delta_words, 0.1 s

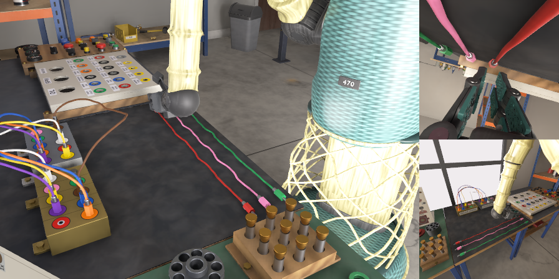R -163 483 1054, -41 38 83, -90 0 -44, 19. Base. Camera 531, 0 51 86, 100 0 0

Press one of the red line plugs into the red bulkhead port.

R down 8 away 1 cw 2 B500500500
